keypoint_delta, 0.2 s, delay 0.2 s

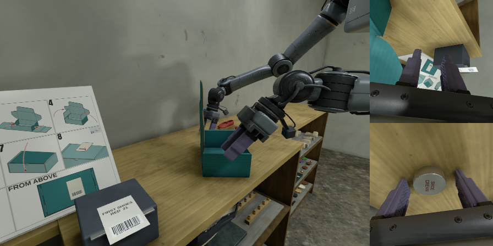R 111 331 971, -27 95 -13, 46 1 -89, 76. L 110 200 437, -64 77 4, -6 0 -100, 34. Base. Camera 349, 0 28 96, 100 1 0

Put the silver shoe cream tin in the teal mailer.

R500500500505500490496500508 L500500500 B500500500
